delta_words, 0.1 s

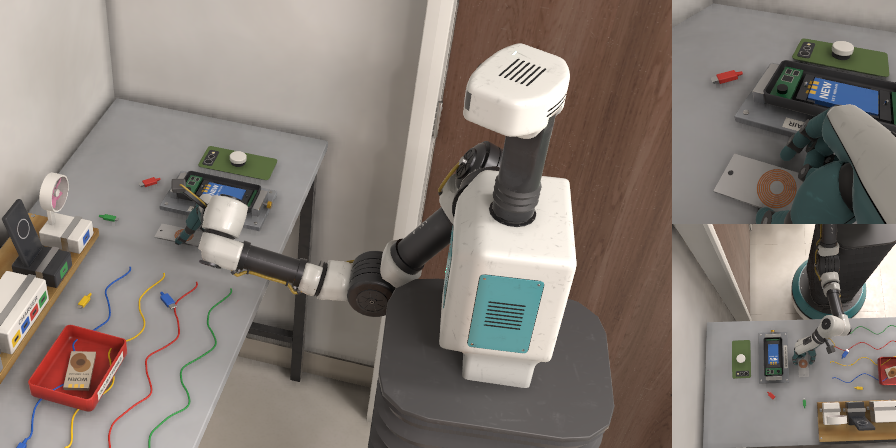R -217 1348 1516, -54 83 12, 22 0 97, 31, tips 15 15 125, 15 78 125, 7 44 74, -10 40 66, -21 39 60. Base. Camera 2230, 5 65 76, 100 -7 0

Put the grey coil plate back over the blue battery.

R down 7 tipaway 0t500500500m500501499r500500500l500500500 B500500500
